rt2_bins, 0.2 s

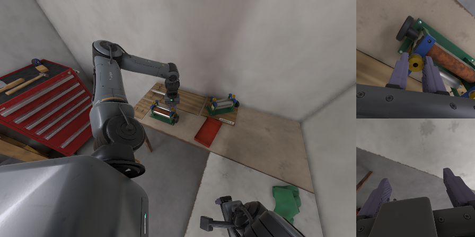R 320 24 243, 0 0 -100, 0 -100 0, 94. L 217 651 124, 0 -1 -100, -99 17 0, 27. Base. Head 82 52. Camera 171 74 753, 9 61 -79, 99 -14 0

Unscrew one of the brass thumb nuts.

0 128 128 128 128 128 128 0 128 128 128 128 126 130 142 128 128 128 128 128
